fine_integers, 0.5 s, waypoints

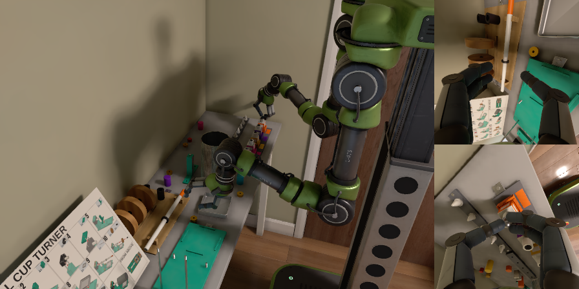R 427 -547 883, 8 -4 -100, -87 49 -9, 3, tips 0 -11 130, 12 8 130, -12 10 132. L 507 201 929, 71 0 -71, -71 0 -71, 47, tips 0 33 145, 12 -31 147, -12 -31 147. Base. Camera 157 1104 1751, 25 -81 -53, -95 -30 2
42694,-54700,88309,-15556,26770,-1187,279,0,-1095,12981,1152,764,13013,-1151,1022,13173,50652,20138,92881,-17593,17584,-7308,4723,0,3285,14533,1151,-3148,14656,-1152,-3148,14656,0,0,0

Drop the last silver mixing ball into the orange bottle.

42681,-54669,88349,-15554,26769,-1188,12610,0,-7431,14492,1151,7254,14653,-1152,7255,14701,50638,20175,92887,-17600,17591,-7297,4737,0,3312,14537,1151,-3208,14621,-1151,-3208,14621,1,0,0
